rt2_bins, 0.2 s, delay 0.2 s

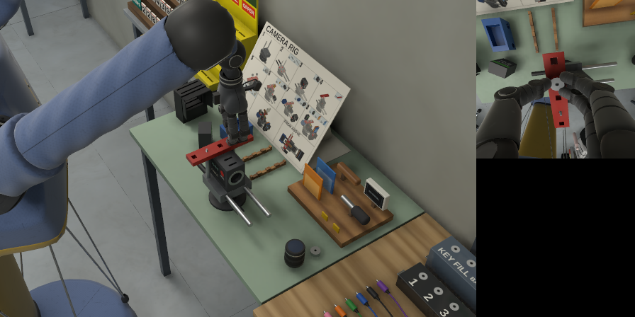R 632 37 202, 0 0 -100, 18 -98 0, 13, tips 0 -19 175, 15 17 177, -15 17 177. Base. Camera 406 -1204 1342, 14 70 -70, 98 -20 -1

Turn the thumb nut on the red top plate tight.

0 129 127 128 128 127 52 254 128 128 128 128 128 128 128 128 128 128 128 128
